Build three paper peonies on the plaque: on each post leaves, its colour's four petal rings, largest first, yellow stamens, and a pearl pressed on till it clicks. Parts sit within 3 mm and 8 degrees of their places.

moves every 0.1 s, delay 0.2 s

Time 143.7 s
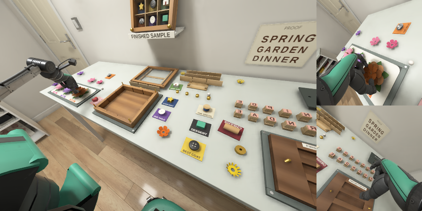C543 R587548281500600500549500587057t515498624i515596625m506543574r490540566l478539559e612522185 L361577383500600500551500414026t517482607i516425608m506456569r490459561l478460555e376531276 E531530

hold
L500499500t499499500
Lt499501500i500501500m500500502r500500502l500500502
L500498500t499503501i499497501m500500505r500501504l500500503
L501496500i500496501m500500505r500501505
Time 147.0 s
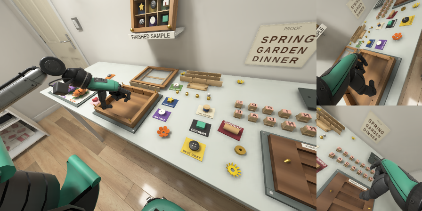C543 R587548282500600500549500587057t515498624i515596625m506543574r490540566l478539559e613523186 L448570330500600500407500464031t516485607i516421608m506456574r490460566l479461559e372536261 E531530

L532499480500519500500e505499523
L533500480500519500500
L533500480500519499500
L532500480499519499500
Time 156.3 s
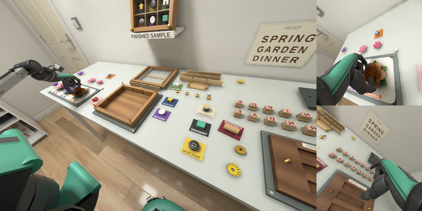C543 R587548281500600500549500587057t515498624i515596625m506543574r490540566l478539559e613522185 L361574383500600500502500400021t517478607i517428608m506457569r490459561l479460555e376532276 E531530

L530478497500503501500m500500504
L542482496500504502500r500500502l500500502
L549488495501505502500m500500502r500500502
L553494496501507502500i500500499r500500502
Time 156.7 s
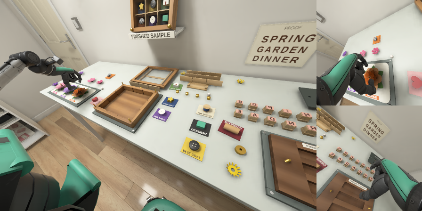C543 R587548282500600500549500587057t515498624i515596625m506543574r490540566l478539559e613522186 L372566382498600501499501400027t516482607i516424608m506457573r490459563l478460557e375532275 E531530

L554498496501507502500m500500501r500500502l500500501
L555500496501507502500
L555500496501507502500e502502507
L554499497501507502500l501501501
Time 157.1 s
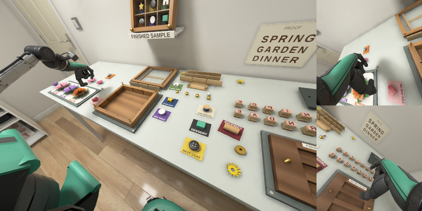C543 R587548281500600500549500587057t515498624i515596625m506543574r490540566l478539559e613522186 L395565380495600503489503401027t516482607i516424607m506457574r490459566l478460558e375531274 E531530

L554499497501507502500
L554501496500507503500
L555500496501507503500
L554500496501507503500
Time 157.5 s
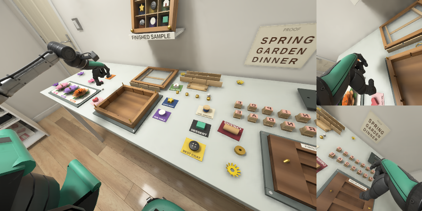C543 R587548282500600500549500587057t515498624i515596625m506543574r490540566l478539559e613523186 L419565380491599505479503402027t516482607i516424607m506457574r490459566l479461559e377532280 E531530

L554500496501507502500
L554500497500507502500
L554500497500507503500
L554500498501507503500
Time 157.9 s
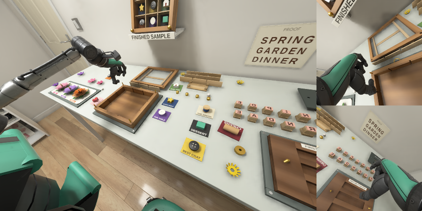C543 R587548282500600500550500587057t515498624i515596625m506543574r490540566l478539559e613523186 L442565378488599507468503405027t516482607i516424607m506457574r490459566l479461559e382531290 E531530

L554501499501507503500
L553503502501506502500
L551504506500506502500
L550506510500505502500e534498529
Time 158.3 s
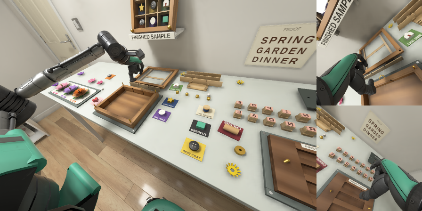C543 R587548282500600500550500587057t515498624i515596625m506543574r490540566l478539559e613523186 L465566378485598510459503409027t516482607i516424607m506457574r490459566l479461559e393532303 E531530

L549507512501505502500
L547508515501505502500
L546510517500504502500
L544511519501504502500
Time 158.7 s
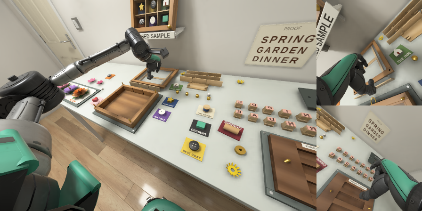C543 R587548282500600500549500587057t515498624i515596625m506543574r490540566l478539559e612523186 L486569383482598511452501412027t516482607i516424607m506457574r490459566l479461559e408531315 E531530

L543511520501504501500
L541511521501503501500
L538510522501503501500e543500510
L531511523
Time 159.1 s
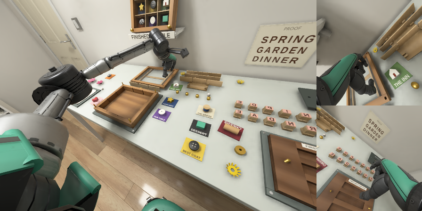C543 R587548282500600500549500587057t515498624i515596625m506543574r490540566l478539559e612523186 L504574392480597512448500415027t516482607i516424607m506457574r490459566l479461559e428533322 E531530

L524510524
L519509522
L516507520
L513505516
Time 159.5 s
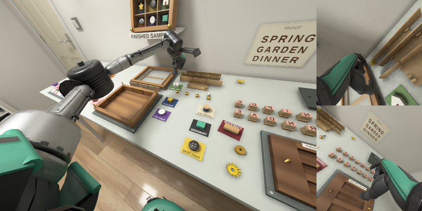C543 R587548282500600500549500587057t515498624i515596625m506543574r490540566l478539559e612522185 L515578400479597512446499416027t516482607i516424607m506457574r490459566l479461559e440533324 E531530

L511504512
L507503508
L503501504
hold
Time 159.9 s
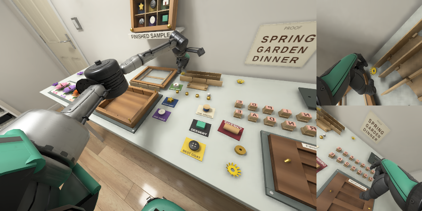C543 R587548282500600500549500587057t515498624i515596625m506543574r490540566l478539559e612522186 L521580407479597513446500416027t516482607i516424607m506457574r490459566l479461559e454534323 E531530

hold
hold
L500500500
hold
hold
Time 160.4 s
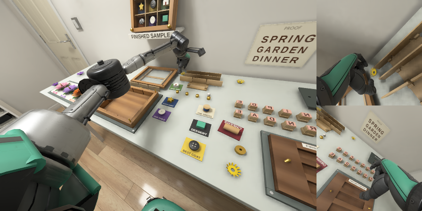C543 R587548282500600500549500587057t515498624i515596625m506543574r490540566l478539559e612523186 L521580407480597513446500416027t516482607i516424607m506457574r490459566l479461559e454534323 E531530

hold
L500502502500501500500t500498500i500501500
L500505503500502500500t500497499i500502499m500500498r500500498l500500498
L500508503500502500500t500499500i500501500m500499500r500501500l501500500
L500509502500502500500t500498500i500502500m500500498r500500498l500500499
L500509500m500500497r500500498l500500498
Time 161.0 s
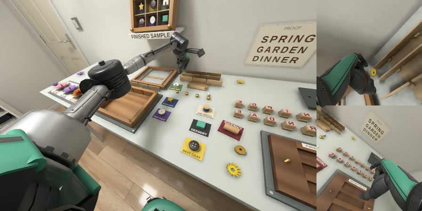C543 R587548282500600500549500587057t515498624i515596625m506543574r490540566l478539559e612523186 L521582408480597513445500417024t516480606i516425607m506457573r490459565l479461559e455535323 E531530

L500508500t501500500i500501500m500500501r500500501l500500501
hold
L500501500
Lm500500501
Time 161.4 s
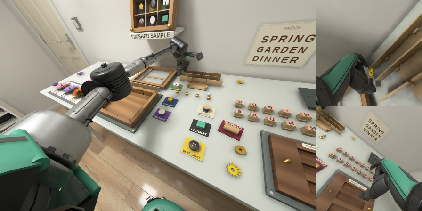C543 R587548282500600500549500587057t515498624i515596625m506543574r490540566l478539559e612523186 L521585408480597513444500417023t516480607i517427607m506456573r490460565l479461558e456537323 E531530

hold
Lt500498500i500502501
L499500500t501493500i501508501
Lt501489500i501511501
Lt500498499i500501499m500500499r500500499l500500499
Lt500499499i500500498m500500497r500500497l500500498
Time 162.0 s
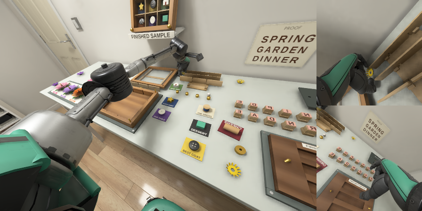C543 R587548282500600500549500587057t515498624i515596625m506543574r490540566l478539559e612523185 L521586408480597514444500417017t517476607i517431608m506456574r490460566l479461560e455537323 E531530

Ll501500497
L500498500t500498500m500500497r500500497
L499493499i500501500m500500497r500499498l500499498
L498487498i500502500r500499498
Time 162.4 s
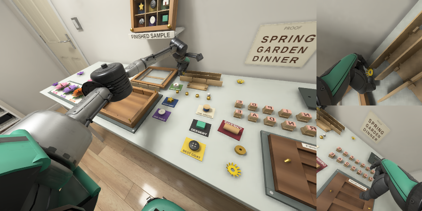C543 R587548282500600500549500587057t515498624i515596625m506543574r490540566l478539559e612523185 L521586408480597513444500417015t517474606i517432607m506456572r490460564l479461557e455537323 E531530

L495483495m500500498r500499498l500499499
L492483491t500498499e482491502
L488484487
L486486483i500502500
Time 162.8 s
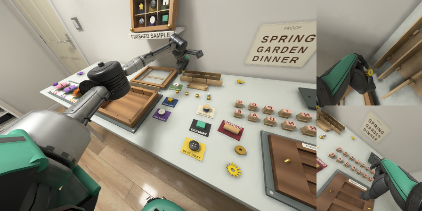C543 R587548282500600500549500587057t515498624i515596625m506543574r490540566l478539559e612523185 L519580407480597514444500417014t517474607i517433607m506456569r490459561l478460556e451534324 E531530

L488490484
L491492488
L494495493
L497497496
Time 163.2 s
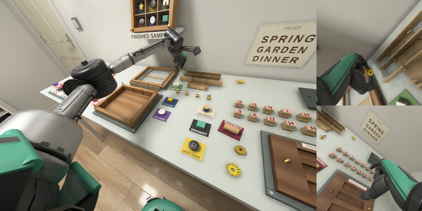C543 R587548282500600500549500587057t515498624i515596625m506543574r490540566l478539559e613523186 L515575401480597514444500417014t517474606i517433608m506456568r490459561l479460555e441533324 E531530

L499499498
hold
hold
hold
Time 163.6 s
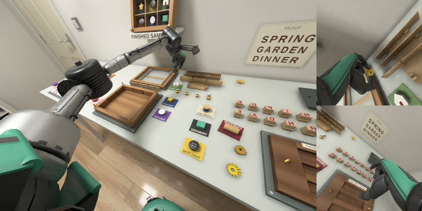C543 R587548282500600500549500587057t515498624i515596625m506543574r490540566l478539559e612523185 L513574399480597514444500417014t517473606i517433608m506456568r490459561l479460555e439533324 E531530

hold
L490495493500498500500
L479491486500497499500
L467486480500495499500
L459485476499494499500e456494490
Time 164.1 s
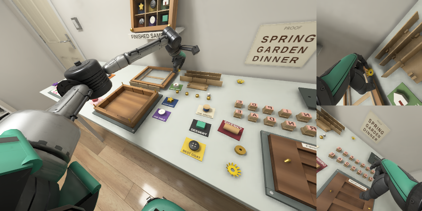C543 R587548282500600500549500587057t515498624i515596625m506543574r490540566l478539559e612522185 L511573397480597513445500416014t517473606i517433608m506456568r490459561l479460555e434532323 E531530

L454486478499493499500e454494486
L451490481499493499500e456497484
L449493485499492499500e457499481
L447495487499492500500
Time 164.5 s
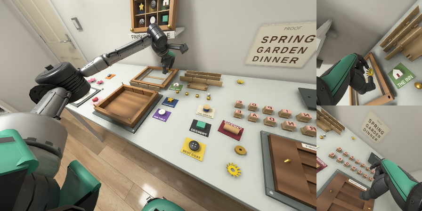C543 R587548282500600500549500587057t515498624i515596625m506543574r490540566l478539559e613523186 L494568388481597512453501412014t517473606i517433608m506456568r490459561l479460555e415531318 E531530

L446495489499492500500
L446496491499492499500
L446497493499492499500
L446498495499491499500
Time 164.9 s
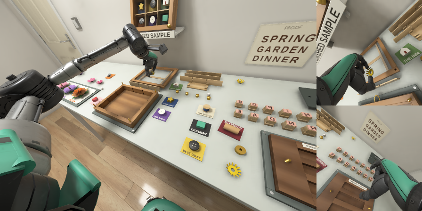C543 R587548281500600500549500587057t515498624i515596625m506543574r490540566l478539559e612522185 L471565383481598509463502407014t517473606i517433608m506456568r490459561l479460555e398531308 E531530

L447498497500491499500
L447499499500490500500
L446500500499490500500
L446500501499490499500
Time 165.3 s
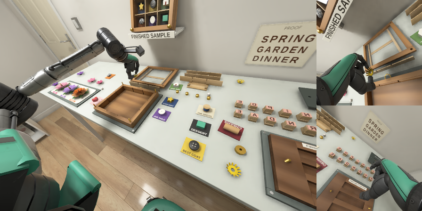C543 R587548282500600500549500587057t515498624i515596625m506543574r490540566l478539559e612522185 L448564381482598507476502403014t517473606i517433608m506456568r490459561l479460555e387531296 E531530

L446500501500490499500
L447500501500490500500
L447500501500490500500
L447500502500490500500
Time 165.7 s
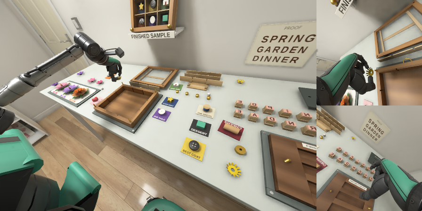C543 R587548281500600500549500587057t515498624i515596625m506543574r490540566l478539559e612522185 L428564381482598504489502401014t517473606i517433608m506456568r490459561l479460555e382531288 E531530

L446500501500490500500e492503485
L446500501500490500500
L447501502500490499500
L447503502499491500500
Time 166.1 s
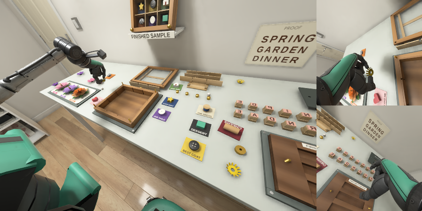C543 R587548282500600500549500587057t515498624i515596625m506543574r490540566l478539559e612523185 L402565381482598501505502400014t517473606i517433608m506456568r490459561l479460555e377532279 E531530

L447503503500492500500
L447504504500493500500
L448505505500494500500
L451506506500495500500
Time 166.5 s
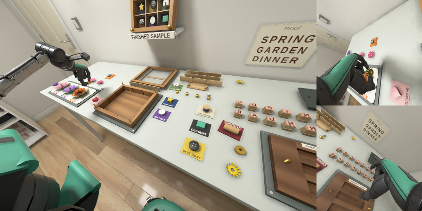C543 R587548282500600500549500587057t515498624i515596625m506543574r490540566l478539559e612523185 L379566382483599498518501402014t517473606i517433608m506456568r490459561l479460555e376531277 E531530

L462504505500496501500
L474503504501497501500
L486501502
L494501500
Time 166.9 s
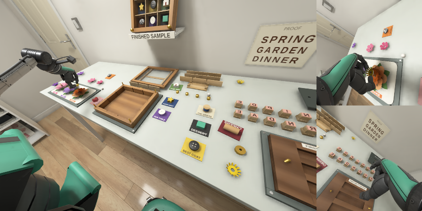C543 R587548282500600500549500587057t515498624i515596625m506543574r490540566l478539559e613523185 L361568384484599496525500403014t517473606i517433608m506456568r490459561l479460555e377531279 E531530

L498500500
hold
hold
hold
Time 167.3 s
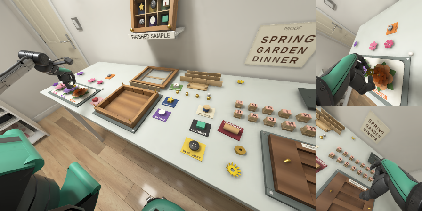C543 R587548282500600500549500587057t515498624i515596625m506543574r490540566l478539559e613523186 L358569385483599497526501403014t517473606i517433608m506456568r490459561l479460555e377531279 E531530

hold
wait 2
L503502498499499501500
L505504496e499504497
L505506495499499501500
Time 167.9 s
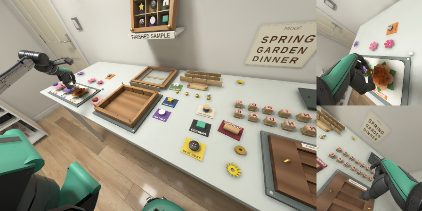C543 R587548282500600500549500587057t515498624i515596625m506543574r490540566l478539559e613523186 L359569384483598496526501403014t517473606i517433608m506456568r490459561l479460555e377531279 E531530

L504507496500499501500
L503507498
L501508499500500501500
L501510500
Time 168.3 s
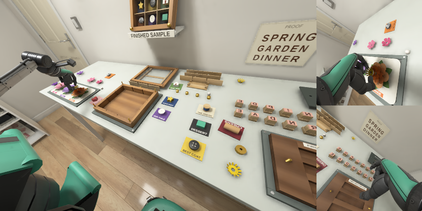C544 R587547281500600500549500587057t515498624i515596625m506543574r490540566l478539559e612522185 L360571383481598495527501404014t517473606i517433608m506456568r490459561l479460555e376531276 E531530

L501512500
L500508500
hold
hold
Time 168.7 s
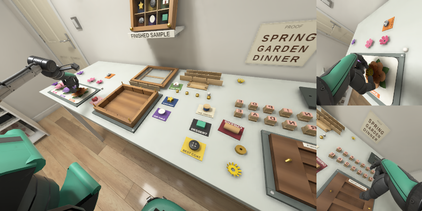C544 R587547281500600500549500587057t515498624i515596625m506543574r490540566l478539559e612522185 L360575382480598495527501404014t517473606i517433608m506456568r490459561l479460555e376531276 E531530

R509501507501503500500t500504500i500496500 L500499500t500499500
R518504516502507500500t500510500i500490500 Li500501500
R527507525502510501500t500514500i500486500 L500498500t500501500i500499500
R533508530503513501500t500513500i500487500e501497519 L500496500t500502500i500498500
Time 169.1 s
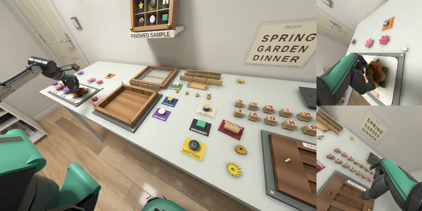C544 R591548285500600501554499584051t515502624i515592625m506543574r490540566l478539559e613523187 L360575383481598495527501404014t517474606i517433608m506456568r490459561l479460555e376531276 E531530

R537510533504514501500t500512500i500487500 L502488499500499499500t500503500i500497500
R537511533504514501500t500511500i500488500 L506478498501497498500t499505500i499495500m500500502r500500502l500500501
R537514533504514501500t500509500i500488500 L515467495502494495500t499505500i499495500m500500504l500500502e500503501
R537514533504514501500t500508500i500490500 L524459493503490493500m500500504
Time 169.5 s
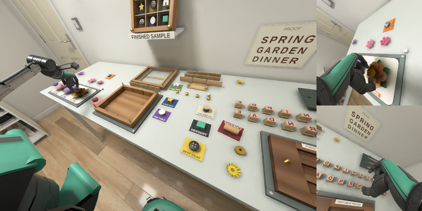C543 R605553299498600506569497573027t515517624i515575625m506543574r490540566l478539559e613523197 L362571383482598496529501404019t517477606i517430608m506456569r490459561l479460555e376531277 E531530

R537515533504514501500t500509500i500496500 L529457492503488491500m500500503r500500502l500500502
R537515532504514502500t500499500 L530460491503488491500m500500502r500500502
R536517532504514502500t500501500i500497500m500500499r500500499l501500499 L525468492502490492500r500500502
R536518532504514502500t500501500i500498500m500500501r500500501l501500500e493502532 L519478495501492494500m500500501l500501501
